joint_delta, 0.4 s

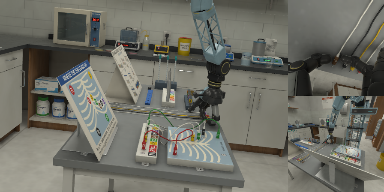R joints 19 88 -34 110 -56 -35 110, 350 -420 806, 2 -11 -99, 20 -97 12, 23, tips 0 -24 157, 30 122 159, 0 22 160, -30 119 162. Torso joints 829. Camera 909 1137 1298, -15 -96 -24, -99 13 9

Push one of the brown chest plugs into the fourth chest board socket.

R499505497497510500494490t500504501i500502498m500494500r500505494
